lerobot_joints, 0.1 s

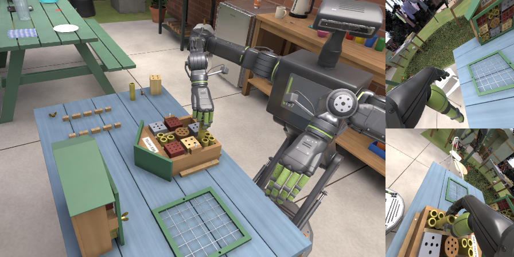R joints 109 79 -101 126 107 -59 -16, 368 -231 163, -1 -1 -100, 49 87 -1, 19, tips 16 31 125, 21 64 125, 5 65 125, -10 40 66, -21 39 59. L joints 107 45 -84 109 -105 87 -116, 501 161 267, 0 0 -100, -100 0 0, 96, tips 15 12 123, 21 -106 124, 4 -106 125, -13 -107 122, -28 -104 102. Torso joints 359. Base. Camera 1025 323 771, -59 -55 -60, -72 69 8
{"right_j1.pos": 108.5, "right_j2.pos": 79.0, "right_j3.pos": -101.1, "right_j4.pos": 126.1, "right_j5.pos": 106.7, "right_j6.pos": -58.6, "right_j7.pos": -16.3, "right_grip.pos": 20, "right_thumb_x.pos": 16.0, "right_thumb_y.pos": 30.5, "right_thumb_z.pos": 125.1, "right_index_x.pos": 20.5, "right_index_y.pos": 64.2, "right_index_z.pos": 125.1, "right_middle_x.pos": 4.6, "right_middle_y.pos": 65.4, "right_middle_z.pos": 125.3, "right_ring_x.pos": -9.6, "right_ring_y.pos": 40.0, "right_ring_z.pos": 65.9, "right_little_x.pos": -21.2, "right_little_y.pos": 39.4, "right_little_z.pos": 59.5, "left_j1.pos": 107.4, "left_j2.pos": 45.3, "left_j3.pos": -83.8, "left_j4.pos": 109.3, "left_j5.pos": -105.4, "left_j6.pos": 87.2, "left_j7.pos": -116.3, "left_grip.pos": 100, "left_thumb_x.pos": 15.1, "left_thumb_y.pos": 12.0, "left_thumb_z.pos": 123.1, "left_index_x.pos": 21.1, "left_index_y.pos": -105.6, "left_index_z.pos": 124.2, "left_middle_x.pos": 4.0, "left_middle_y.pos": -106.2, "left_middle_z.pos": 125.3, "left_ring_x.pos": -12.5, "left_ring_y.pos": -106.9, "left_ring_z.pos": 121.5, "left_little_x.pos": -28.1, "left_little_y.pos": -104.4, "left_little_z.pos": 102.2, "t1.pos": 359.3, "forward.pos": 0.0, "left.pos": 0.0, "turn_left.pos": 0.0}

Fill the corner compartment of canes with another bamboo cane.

{"right_j1.pos": 107.3, "right_j2.pos": 79.3, "right_j3.pos": -101.6, "right_j4.pos": 126.6, "right_j5.pos": 105.5, "right_j6.pos": -57.3, "right_j7.pos": -16.4, "right_grip.pos": 4, "right_thumb_x.pos": 14.8, "right_thumb_y.pos": 42.7, "right_thumb_z.pos": 121.7, "right_index_x.pos": 20.2, "right_index_y.pos": 61.3, "right_index_z.pos": 124.4, "right_middle_x.pos": 5.1, "right_middle_y.pos": 55.7, "right_middle_z.pos": 121.4, "right_ring_x.pos": -9.6, "right_ring_y.pos": 40.0, "right_ring_z.pos": 66.0, "right_little_x.pos": -21.0, "right_little_y.pos": 39.5, "right_little_z.pos": 59.6, "left_j1.pos": 107.4, "left_j2.pos": 45.3, "left_j3.pos": -83.8, "left_j4.pos": 109.3, "left_j5.pos": -105.4, "left_j6.pos": 87.2, "left_j7.pos": -116.3, "left_grip.pos": 100, "left_thumb_x.pos": 15.1, "left_thumb_y.pos": 12.0, "left_thumb_z.pos": 123.1, "left_index_x.pos": 21.1, "left_index_y.pos": -105.6, "left_index_z.pos": 124.2, "left_middle_x.pos": 4.0, "left_middle_y.pos": -106.2, "left_middle_z.pos": 125.3, "left_ring_x.pos": -12.5, "left_ring_y.pos": -106.9, "left_ring_z.pos": 121.5, "left_little_x.pos": -28.1, "left_little_y.pos": -104.4, "left_little_z.pos": 102.2, "t1.pos": 359.4, "forward.pos": -0.1, "left.pos": -0.1, "turn_left.pos": 0.0}
